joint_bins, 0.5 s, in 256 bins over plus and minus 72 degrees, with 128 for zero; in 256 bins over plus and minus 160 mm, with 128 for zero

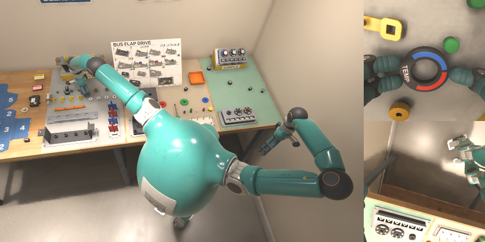R joints 3 132 20 127 -49 75 62, 290 -301 245, 0 0 -100, -93 36 0, 126, tips 0 -75 146, 12 74 147, -12 74 147. L joints 61 107 -139 54 -6 54 -15, 68 809 3, -1 -1 -100, 38 92 -1, 48, tips 0 34 133, 12 -31 131, -12 -30 131. Torso joints 484. Base. Camera -443 -192 1217, 49 26 -83, 58 -81 8

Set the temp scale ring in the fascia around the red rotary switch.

128 128 128 128 128 128 128 255 128 128 128 128 128 128 128 128 128 128 128 128 128 128 128 128 62 128 127 126 128 130 128 128 130 127 128 128 128 128
